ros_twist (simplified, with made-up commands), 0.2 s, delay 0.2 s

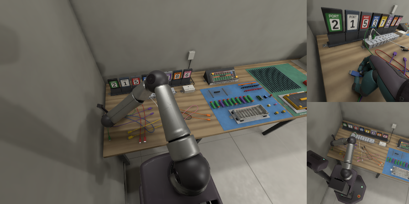R 541 299 -4, 36 30 -88, 64 -77 0, 8, tips 18 30 106, 18 63 107, 6 44 74, -10 40 66, -21 40 60. Base. Camera 16 140 762, 60 -12 -79, -19 -98 0

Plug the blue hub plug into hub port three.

twist: {linear: {x: 0.002, y: 0.000, z: -0.002}, angular: {x: 0.00, y: 0.00, z: 0.00}}
gripper: {position: 0.000}
thumb: {thumb_x: 0.002, thumb_y: 0.005, thumb_z: -0.006}
index: {index_x: -0.002, index_y: -0.007, index_z: 0.001}
middle: {middle_x: 0.000, middle_y: 0.000, middle_z: -0.012}
ring: {ring_x: 0.000, ring_y: 0.000, ring_z: -0.009}
little: {little_x: 0.000, little_y: 0.000, little_z: -0.009}
cmd_vel: {linear: {x: 0.000, y: 0.000}, angular: {z: 0.00}}
